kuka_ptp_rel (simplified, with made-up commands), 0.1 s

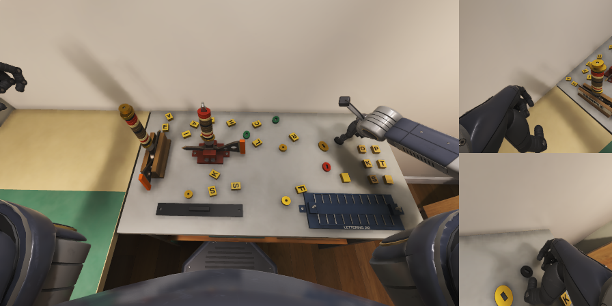R joints 71 79 -113 90 38 -52 94, 523 -415 823, 12 12 -99, 69 -72 0, 23, tips 17 20 106, 16 73 108, 6 43 74, -10 40 66, -21 39 60. L joints 85 74 -46 83 84 -96 -19, 419 498 1079, -1 -9 -100, -98 18 0, 26, tips 16 -19 107, 16 -75 108, 6 -44 74, -10 -40 66, -21 -39 59. Torso joints 565. Base. Head 1 60. Camera 99 1 1409, 50 1 -87, 2 -100 0

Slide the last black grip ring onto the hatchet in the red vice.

R: PTP_REL {A1 -0.19, A2 -1.19, A3 -0.48, A4 -1.27, A5 -1.20, A6 0.55, A7 0.91}
R: GRIP(23.3)
L: PTP_REL {A1 0.05, A2 -0.11, A3 -0.04, A4 0.05, A5 -0.04, A6 0.04, A7 -0.05}
L: GRIP(25.4)
